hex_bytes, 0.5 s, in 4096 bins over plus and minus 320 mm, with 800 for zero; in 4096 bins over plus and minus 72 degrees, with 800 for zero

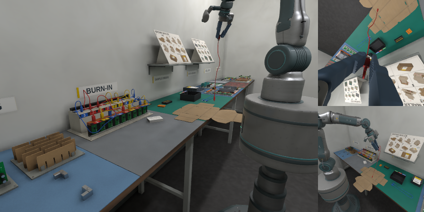R 415 -147 1289, -3 89 45, -100 -6 5, 14. Base. Camera 1177, 0 27 96, 100 0 0

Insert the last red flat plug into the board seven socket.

8068067FB800800800FFF800A7E7FF
